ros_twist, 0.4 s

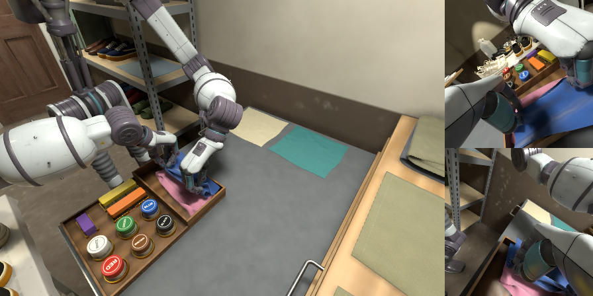R 327 -25 64, -4 -4 -100, 20 98 -4, 0, tips 22 46 153, 29 63 154, 5 59 154. L 496 -56 64, 4 -4 -100, 21 98 -3, 0, tips 22 -51 151, 30 -69 154, 6 -64 153. Base. Camera 804 -412 606, -39 66 -64, 87 50 -2

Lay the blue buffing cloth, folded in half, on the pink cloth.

right_twist: {linear: {x: -0.014, y: -0.073, z: -0.029}, angular: {x: -0.12, y: -0.04, z: 0.00}}
right_gripper: {position: 0.000}
right_thumb: {thumb_x: 0.000, thumb_y: 0.000, thumb_z: 0.000}
right_index: {index_x: 0.000, index_y: 0.000, index_z: 0.000}
right_middle: {middle_x: 0.000, middle_y: 0.000, middle_z: 0.000}
left_twist: {linear: {x: -0.014, y: -0.070, z: -0.031}, angular: {x: -0.09, y: 0.10, z: 0.00}}
left_gripper: {position: 0.000}
left_thumb: {thumb_x: 0.000, thumb_y: 0.000, thumb_z: 0.000}
left_index: {index_x: 0.000, index_y: 0.000, index_z: 0.000}
left_middle: {middle_x: 0.000, middle_y: 0.000, middle_z: 0.000}
cmd_vel: {linear: {x: 0.000, y: 0.000}, angular: {z: 0.000}}
